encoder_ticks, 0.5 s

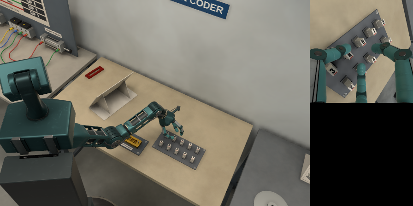R joints 60 38 69 -1 -68 115, 305 -565 82, -39 -52 -76, -92 22 33, 46, tips 0 -31 152, 27 16 152, -27 16 152. Torso joints 716. Base. Camera -526 -262 1343, 64 -12 -76, -11 -99 7
2728,2475,2829,2034,1271,3352,46,0,-31,152,27,16,152,-27,16,152,716,0,0,2048

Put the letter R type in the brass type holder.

2726,2463,2767,2040,1345,3343,21,0,-20,152,17,10,151,-17,10,151,716,0,0,2048
